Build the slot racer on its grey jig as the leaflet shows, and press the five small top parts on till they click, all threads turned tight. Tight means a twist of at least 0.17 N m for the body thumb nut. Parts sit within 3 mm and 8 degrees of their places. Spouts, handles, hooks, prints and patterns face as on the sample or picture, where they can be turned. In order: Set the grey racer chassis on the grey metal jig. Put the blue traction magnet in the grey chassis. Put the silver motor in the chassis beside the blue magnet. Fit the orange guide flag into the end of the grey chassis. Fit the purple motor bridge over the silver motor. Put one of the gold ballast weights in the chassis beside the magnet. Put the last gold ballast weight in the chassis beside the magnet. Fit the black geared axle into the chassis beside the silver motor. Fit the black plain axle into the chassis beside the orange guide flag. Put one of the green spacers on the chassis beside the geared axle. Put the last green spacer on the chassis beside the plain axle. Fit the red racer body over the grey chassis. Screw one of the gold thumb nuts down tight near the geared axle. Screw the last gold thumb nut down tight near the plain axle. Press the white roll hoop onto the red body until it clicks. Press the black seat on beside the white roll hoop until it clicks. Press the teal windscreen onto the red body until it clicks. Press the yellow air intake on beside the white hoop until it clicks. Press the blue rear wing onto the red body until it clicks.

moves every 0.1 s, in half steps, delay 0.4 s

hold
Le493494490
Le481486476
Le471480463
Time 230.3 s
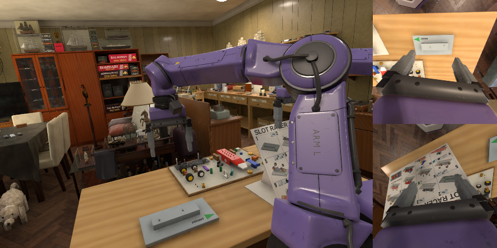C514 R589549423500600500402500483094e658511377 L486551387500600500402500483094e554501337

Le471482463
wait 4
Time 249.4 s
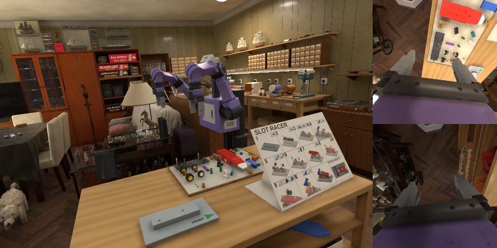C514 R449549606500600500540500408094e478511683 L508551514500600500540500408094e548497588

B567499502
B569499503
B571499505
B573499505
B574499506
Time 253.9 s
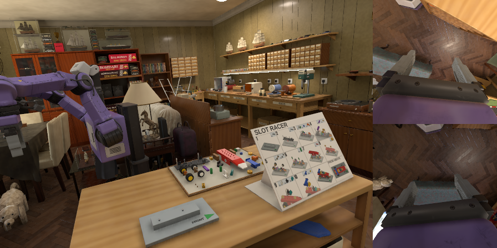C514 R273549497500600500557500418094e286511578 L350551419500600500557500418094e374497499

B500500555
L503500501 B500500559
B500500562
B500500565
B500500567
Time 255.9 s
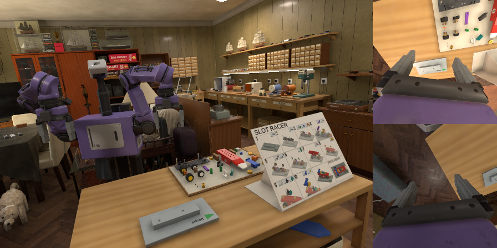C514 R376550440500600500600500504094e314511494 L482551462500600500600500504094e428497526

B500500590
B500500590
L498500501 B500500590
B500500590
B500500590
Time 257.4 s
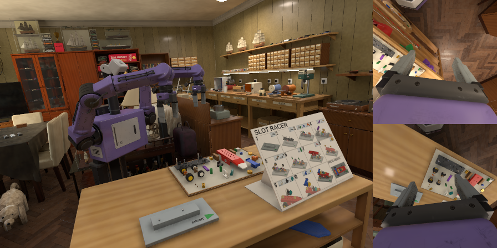C514 R478549493500600500552500586094e399511472 L518551595500600500552500586094e435497585

B501499573
B500499571
R499500498 B500499569
B500499566
B500499562
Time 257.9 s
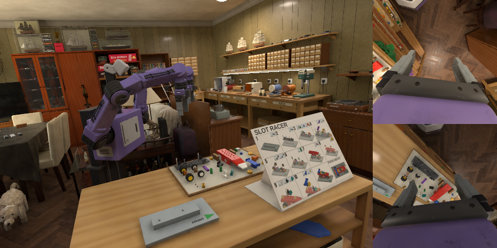C514 R494549526500600500525500597094e424511482 L502551635500600500525500597094e426497601

L501500497 B500499560
B501499557
B501499554
B500499551
B500499548
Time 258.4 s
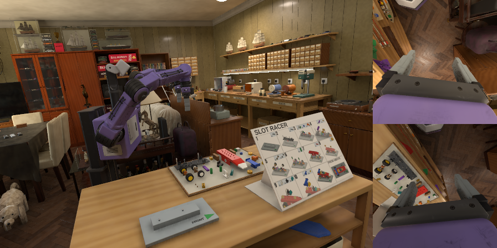C514 R499549556500600500500500600094e442511496 L480551664500600500500500600094e414497612

B500499544
R499500498 B501499540
L502500499 B501499537
B501499534
B500499531
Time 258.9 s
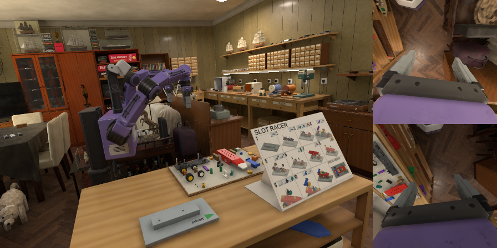C514 R498549580500600500480500598094e453511510 L458551682500600500480500598094e404497618

B500499527
R499498498 B500499522
L502498499 B501499518
R503500496 L504498498 B501499515
L504500498 B500499512
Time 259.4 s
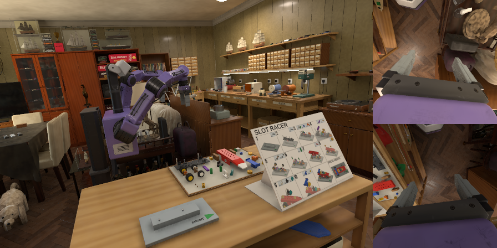C514 R494550596500600500467500594094e460511521 L442551692500600500467500594094e396497621

B500499508
hold
hold
hold
hold
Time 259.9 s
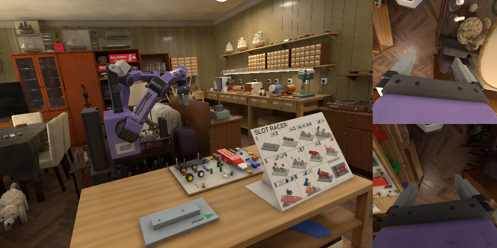C514 R492550603500600500461500592094e462511526 L433551696500600500461500592094e392497622

hold
hold
B500500500
R504502500501500497500
R512506503501498493500
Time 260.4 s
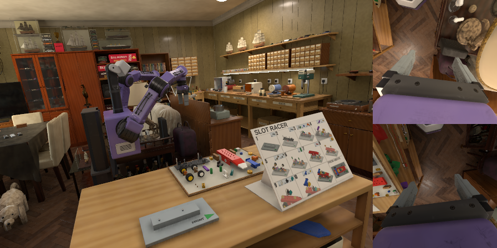C514 R492550604500600500460500592094e463511527 L433551696500600500460500592094e392497622

R522510505500498487500
R533512508499496480500
R544516512499494474500e491496509
R555516518499492467500e489494510
R563516520500490460500e489494510
R572514525502486454500e489496510
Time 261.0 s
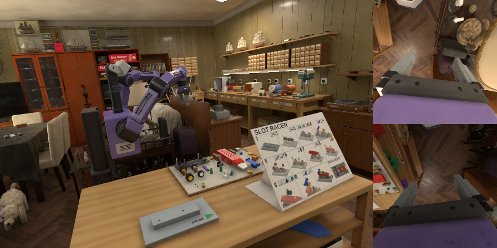C514 R494551604505600500460502592094e463511527 L433551696500600500460500592094e392497622

R578510529502482450500e487496511
R582504536502478445500e486494513
R581498543502474444500e486492513
R578494551502468441500e485492514
R571490559502460441500e485494514
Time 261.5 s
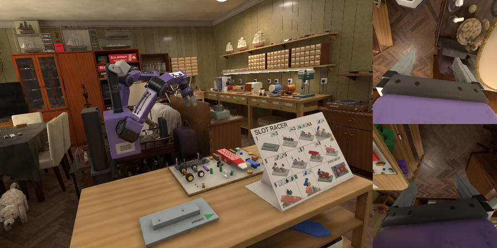C514 R508554609533594502455514588094e461510529 L432551696500600500460500592094e392497622

R559488567501454442500e483494515
R545486574499448443500e481494516
R528492580498442445500e479492517
R511500582494436452500e479492517
R494512579492432457500e478492515
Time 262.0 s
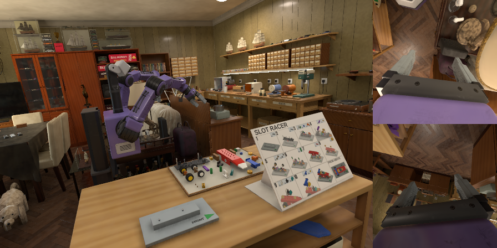C514 R525554620568572515446535576094e458509533 L432551696500600500460500592094e392497622

R484522568491432467500e478494515
R479538548490434476500e481496511
R488546521489440487500e484494508
R504554485489450501500e488494503
R527552447492464515500e491494500
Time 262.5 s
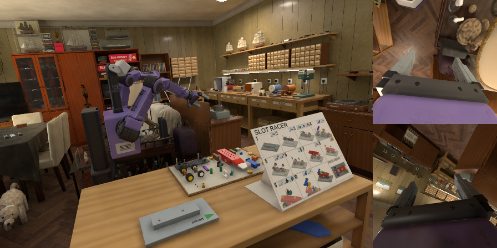C514 R530554637576545548435561546094e454508537 L432551696500600500460500592094e392497622

R553548403492482530500e497496493
R573540362494498543500e498494487
R581536327490514552500e501494484
R575526306489528554500e500494482
R562520290485538556500e498494483
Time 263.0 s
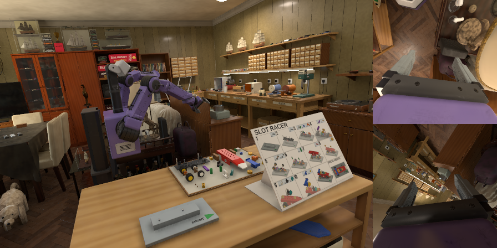C514 R531564636554547570425565514094e450507539 L432551696500600500460500592094e392497622

R546514280481544558500e498494483
R529508277479550557500e499494485
R512504277477554553500e499494485
R494498281476558552500e497494486
R478492286474560548500e498494487
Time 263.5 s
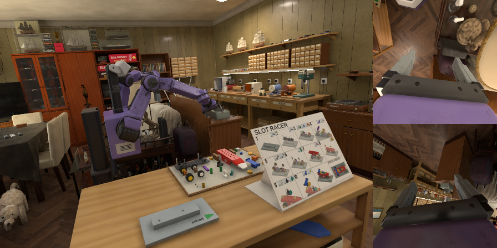C514 R547571595540570559408532524094e450505535 L433551696500600500460500592094e392497622

R467488298474560544500e498496487
R457484314475558541500e501496488
R450482333475554536500e501498488
R448480352478550533500e502498490
R449482372480546528500
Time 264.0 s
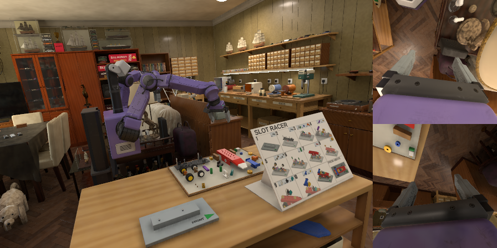C514 R546571546526592530420503559094e450504530 L433551696500600500460500592094e392497622

R452482397482540522500
R458484418485532519500
R467486441489522514500
R480490463494514510500
R491496482495508504500
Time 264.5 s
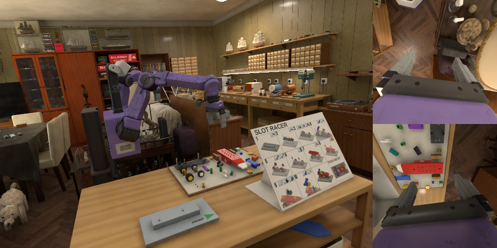C514 R535567510508599508450497587094e450503527 L433551696500600500460500592094e392497622

hold
R500500500
hold
hold
R498500501500500500470
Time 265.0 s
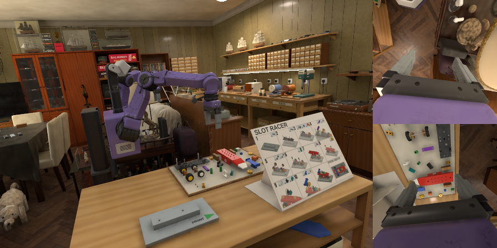C514 R529565499500600500463500593094e450502526 L433551696500600500460500592094e392497622

R492508502
R483516502
R466534503
R449550505
R432566506e458492534
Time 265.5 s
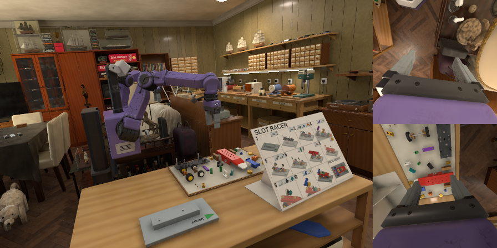C514 R529565500500600500463500593064e450502526 L433551696500600500460500592094e392497622

R420576505e456492537
R416580505e457494534
R417582507e460496528
R425574505e467498523
R434564506501498502500e475500517
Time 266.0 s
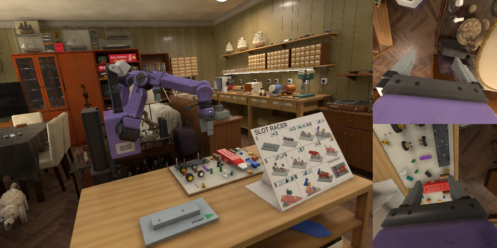C514 R519575501500600500463500593064e444501530 L433551696500600500460500592094e392497622

R451552504
R464544504
R479534502500500500500
R487528502
R494518501
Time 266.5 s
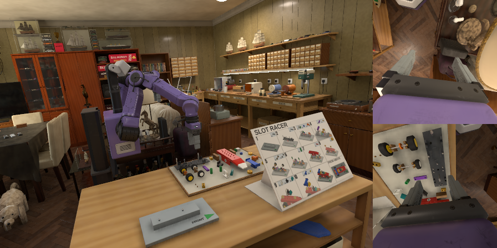C514 R502592502500600500463500593064e436500537 L432551696500600500460500592094e392497622

hold
hold
hold
R496510500
R493522499
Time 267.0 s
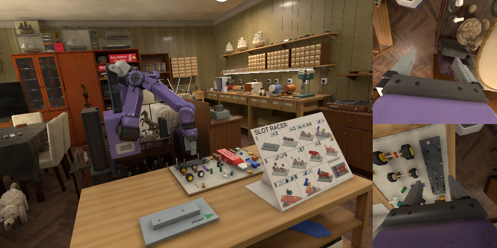C514 R498599502500600500463500593064e435500537 L433551696500600500460500592094e392497622

R490538498
R492548497
R495552498
R497552499e532510498
R498546501
R498542501
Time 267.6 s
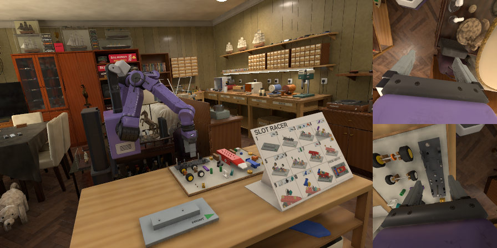C514 R497602502500600500463500593064e437500537 L432551696500600500460500592094e392497622

R500534500
R500526500
hold
hold
hold
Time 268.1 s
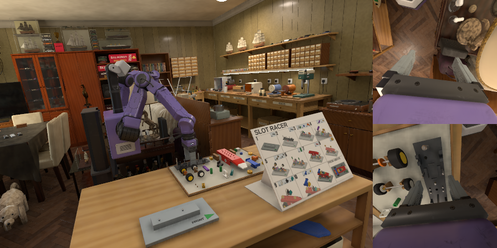C514 R496613502500600500463500593064e444502536 L433551696500600500460500592094e392497622

R500500500500500500478
R500500500
hold
hold
R500498500
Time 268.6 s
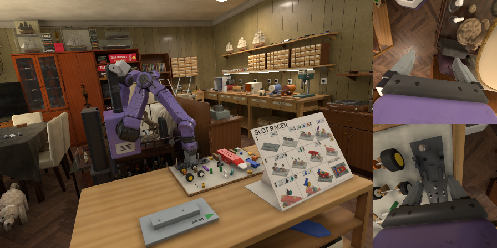C514 R496617502500600500463500593064e446503535 L433551696500600500460500592094e392497622

R500490500
R500476500
R500458500
R497446495
R491446467
R484454435e485486478
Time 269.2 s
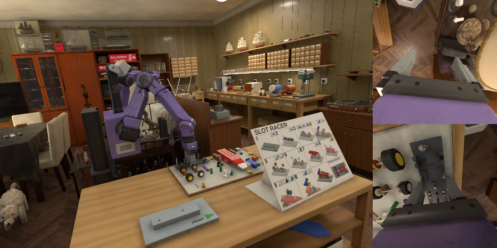C514 R496616502500600500463500593053e446503535 L433551696500600500460500592094e392497622

R479472401e505488460
R475488383e519492448
R472500374e534500450
R469502373e546510458
R468502371e550514456
